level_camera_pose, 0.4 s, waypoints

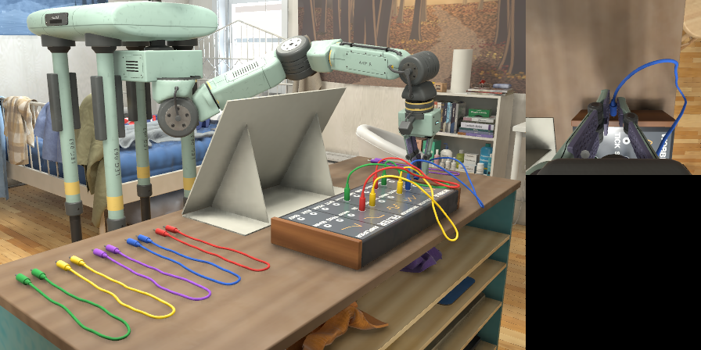R 382 293 1232, 12 98 14, 76 0 -65, 12. Base. Camera 368, 0 24 97, 100 0 0
R595573558512598514576500435012 B500500500

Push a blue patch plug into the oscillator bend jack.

R593571555512598513575500434010
